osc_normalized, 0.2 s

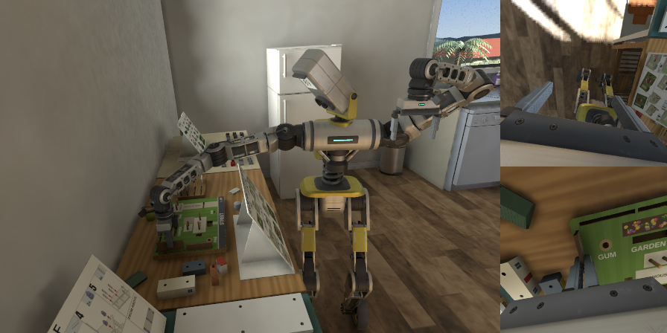R 354 -669 844, 0 0 -100, -98 -18 0, 5. L 289 181 1223, 0 0 -100, 0 -100 0, 110. Base. Camera 1264 -259 1540, -92 -9 -39, -7 100 -5

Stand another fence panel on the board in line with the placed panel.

[0.003, 0.001, -0.014, 0.000, 0.000, 0.000, 1.00, 0.000, 0.000, 0.000, 0.000, 0.000, 0.000, -1.00, 0.000, 0.000, 0.000]
